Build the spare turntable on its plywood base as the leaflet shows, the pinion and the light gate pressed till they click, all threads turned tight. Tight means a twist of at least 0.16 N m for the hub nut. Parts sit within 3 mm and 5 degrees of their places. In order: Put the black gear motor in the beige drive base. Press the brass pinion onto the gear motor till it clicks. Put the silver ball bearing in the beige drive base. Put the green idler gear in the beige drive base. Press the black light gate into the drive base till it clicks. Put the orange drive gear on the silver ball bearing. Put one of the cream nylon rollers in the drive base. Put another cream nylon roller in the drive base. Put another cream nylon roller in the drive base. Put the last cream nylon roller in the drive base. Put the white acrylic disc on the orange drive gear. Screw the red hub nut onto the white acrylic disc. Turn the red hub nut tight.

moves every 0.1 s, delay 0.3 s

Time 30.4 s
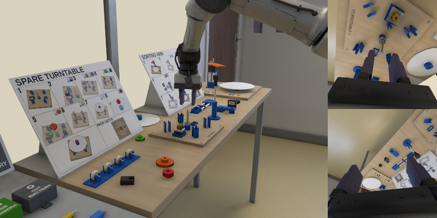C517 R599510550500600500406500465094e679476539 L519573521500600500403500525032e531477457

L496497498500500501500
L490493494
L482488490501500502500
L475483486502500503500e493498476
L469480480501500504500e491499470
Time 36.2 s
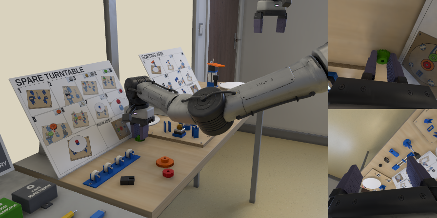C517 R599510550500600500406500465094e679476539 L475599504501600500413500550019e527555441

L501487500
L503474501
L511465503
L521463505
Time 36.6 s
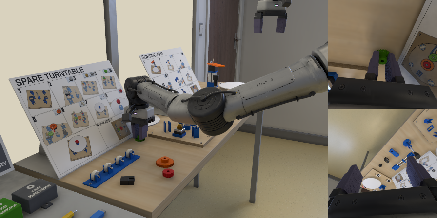C517 R599510550500600500406500465094e679476539 L475598504501600500413500550017e527555441

L533472507
L541482509e497498487
L546491511500500500500e495492485
L548497510e494490487
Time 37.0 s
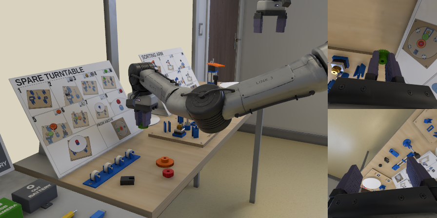C517 R598510550500600500406500465094e679476539 L480585505500600500413500550017e526553438

L548501510e497495493
L546503510e498497497
L535508508e500500500
L521512505e501503501
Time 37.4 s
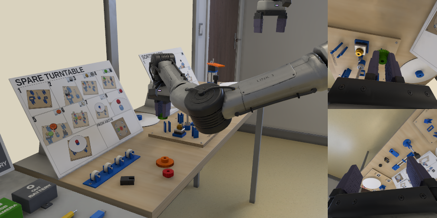C517 R599510550500600500406500465094e679476539 L498580509499600500413499549017e524550433

L509510502
hold
hold
hold
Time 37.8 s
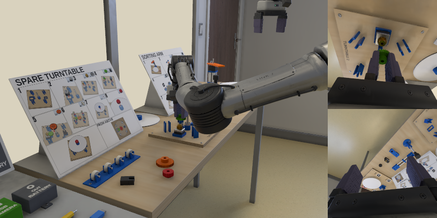C517 R599510550500600500406500465094e679476539 L513583512500600500413499550017e524550432

hold
L500501500
L500503500
L500505500
L500506500
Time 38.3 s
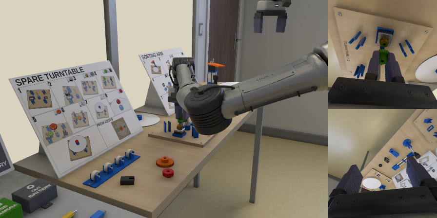C517 R599510550500600500406500465094e679476539 L514584512500600500413500550017e524551432

L500506500
L500506500
L500506500499500500500
L500506500
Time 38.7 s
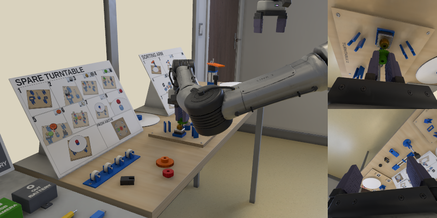C517 R599510550500600500406500465094e679476539 L514586512500600500413500550017e524551431

L500506500
L500506499
L500505499
hold
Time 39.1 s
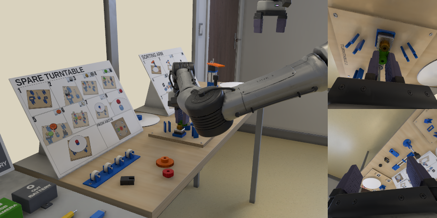C517 R599510550500600500406500465094e679476539 L514588512500600500413500550017e524552432

L500500500
hold
hold
hold
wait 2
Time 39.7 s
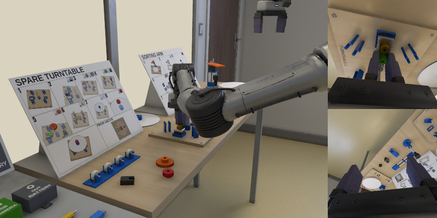C517 R599510550500600500406500465094e679476539 L514589512500600500413500550017e525553432

L500500500500500500521
hold
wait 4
L500499499
L498490495499502501500
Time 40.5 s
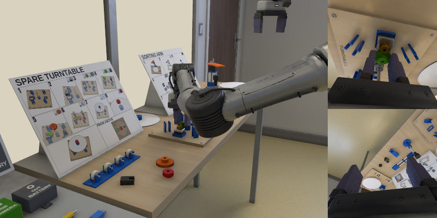C517 R599510550500600500406500465094e679476539 L514589512500600500413500550033e525553432

L495478488497504502500
L489478477494507504500
L484488466490511506500
L482496460489513507500
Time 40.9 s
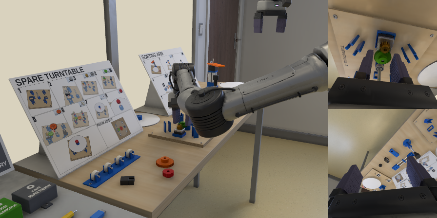C517 R599510550500600500406500465094e679476539 L514587511500600499414500551038e524552431

L482499459489514508500
L482499460490514509500
L482499461490514509500
L481499461491513510500
